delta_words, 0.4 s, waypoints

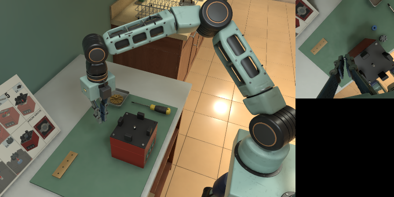R -137 644 608, -2 100 0, 75 1 66, 7. Base. Camera 855, 3 67 74, 100 -5 0

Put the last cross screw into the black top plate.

R right 120 up 10 away 30 ccw 34 tipright 1 close 7 B501500500
